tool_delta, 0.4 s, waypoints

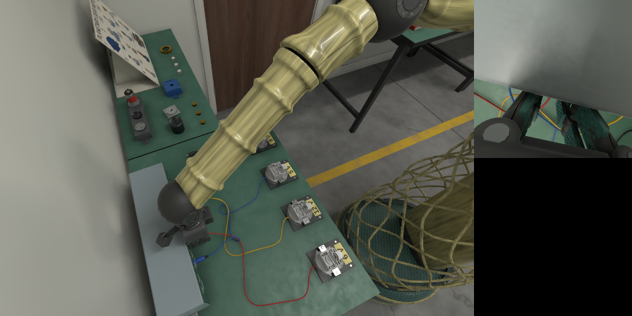R -116 657 178, 0 100 0, -39 0 92, 22. Camera 720, -1 84 55, 100 2 0

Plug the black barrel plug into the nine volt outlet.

R485558476500500499500
